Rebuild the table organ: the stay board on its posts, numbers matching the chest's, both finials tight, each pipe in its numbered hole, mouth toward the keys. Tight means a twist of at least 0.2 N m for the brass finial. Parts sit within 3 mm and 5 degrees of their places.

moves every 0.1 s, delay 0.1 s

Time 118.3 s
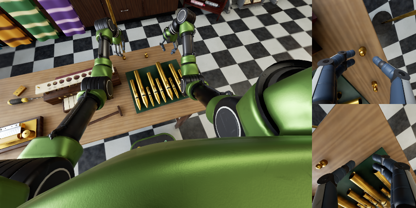C568 R520656411500600499595500470039t500471645i512527647m488527647e543628325 L439661414500600499530501596040t500529646i512472647m488472647e438610310 E484568

hold
hold
L500499498
hold
hold
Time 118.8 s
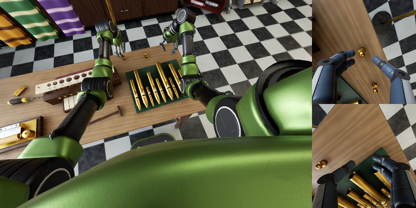C568 R520656411500600499595500470039t500471645i512527647m488527647e543628325 L439662414500600500530500596040t500529646i512472647m488472647e438610310 E484568

L499508498t500498499i500502499m500502499
L499517497t500493498i500505499m500505499
L499525496t500498500i500502500m500502500
L499526496t500495499i500504499m500504499
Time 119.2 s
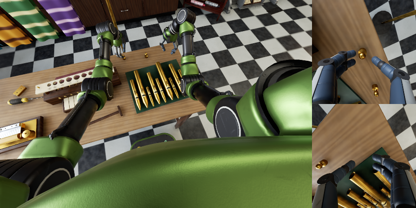C568 R520656411500600499595500470039t500471645i512527647m488527647e543628325 L439665414500600500530500596034t500525645i512475646m488474646e438611310 E484568

L499520496t500499500i500501500m500501500
L499513497t500495499i500505499m500505499
L500506498t500502501i500499501m500499501
Lt500503501m500499501
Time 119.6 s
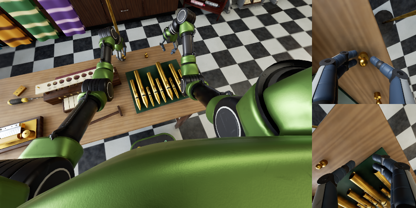C568 R520656411500600499595500470039t500471645i512527647m488527647e543628325 L439672413500600500530500596028t500522644i512478646m488477646e438612309 E484568

Li500498501
Lt500497500i500504500m500504500
Lt500489500i500512500m500512500
Lt500491500i500508500m500508500
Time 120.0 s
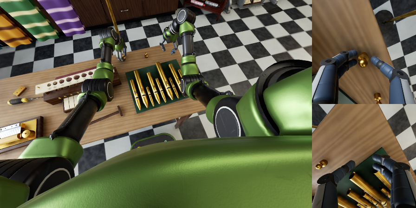C568 R520656411500600499595500470039t500471645i512527647m488527647e543628325 L439672413500600500530500596028t500523645i512478647m488478647e438612309 E484568

Lt500497499i500503499m500503499
Lt500493497i500505497m500506497
Lt500488495i500509496m500509496
L499499498
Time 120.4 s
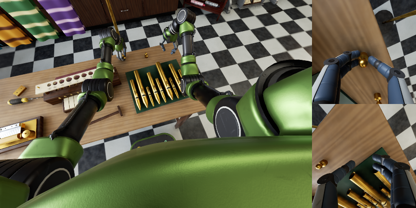C568 R520656411500600499595500470039t500471645i512527647m488527647e543628325 L439672413500600500530500596017t500517645i512483646m488483646e438612309 E484568

Lm500509497
L499500498
hold
hold
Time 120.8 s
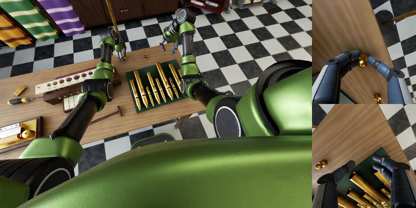C568 R520656411500600499595500470039t500471645i512527647m488527647e543628325 L439672413500600500530500596016t500517644i512484646m488483646e438612309 E484568

hold
L500488499
L500477498
L500468499
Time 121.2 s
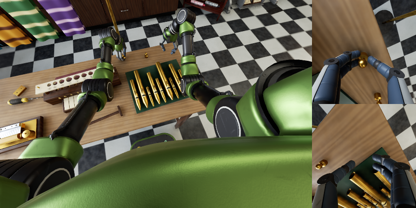C568 R520656411500600499595500470039t500471645i512527647m488527647e543628325 L439671413500600500530500596016t500517644i512484646m488483646e437612309 E484568

L500467498
L500475498
hold
hold
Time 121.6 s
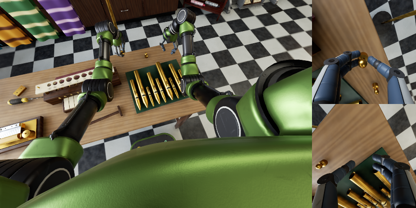C568 R520656411500600499595500470039t500471645i512527647m488527647e543628325 L439662413500600500530500596016t500517644i512484646m488483646e437612309 E484568

hold
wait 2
R500496499 L500496499
R500490499e500489502 L500490499e499488502
R500481499e500480502 L499481499e499479502
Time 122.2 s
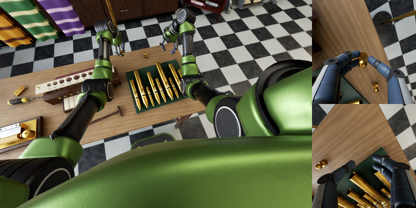C568 R520656411500600499595500470039t500471645i512527647m488527647e543628325 L439661413500600500530500596016t500517644i512484646m488483646e438612309 E484568

R499474499e499473502 L499474498e499472502
R499473498e499472501 L499473498e499470502
R499478498e499477501 L500479498e499475502
hold
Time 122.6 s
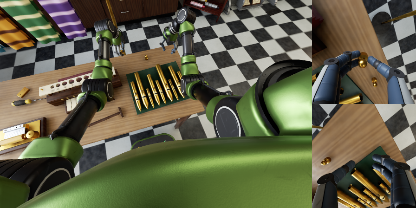C568 R520655411500600499595500470039t500471645i512527647m488527647e543628325 L439661413500600500530500596016t500517644i512484646m488483646e437612309 E484568

R500495499
hold
hold
hold
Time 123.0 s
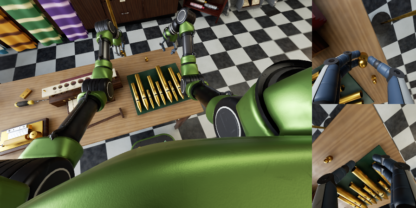C568 R520656411500600499595500470039t500471645i512527647m488527647e543628325 L439661413500600500530500596016t500517644i512484646m488483646e438611309 E484568

R481503501
R462508503 L499498498
R446512505
R441513506
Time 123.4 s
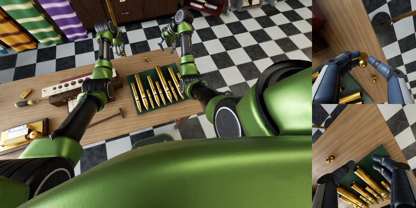C568 R513658413500600499595500470039t500471645i512527647m488527647e538627326 L439661413500600500530500596016t500517644i512484646m488483646e437611309 E484568

R441514506501500500500
R441513506
R443514505
R446515505
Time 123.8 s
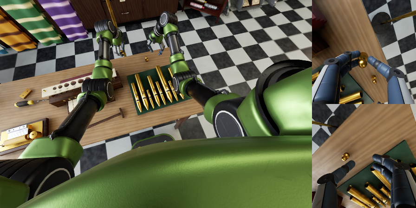C568 R496662415501600499595499470039t500471645i512527647m488527647e532624327 L439661413500600500530500596016t500517644i512484646m488483646e438611309 E484568

R459520504
R473523502
R487518500
R496509499
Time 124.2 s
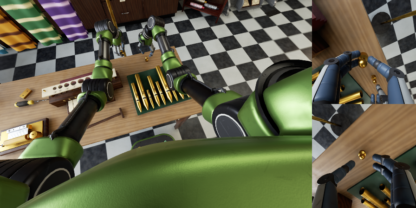C568 R481669417501600499595499470039t500471645i512527647m488527647e525619329 L439661413500600500530500596016t500517644i512484646m488483646e438612309 E484568

hold
hold
hold
R500508499t500503500i500497500m500497500
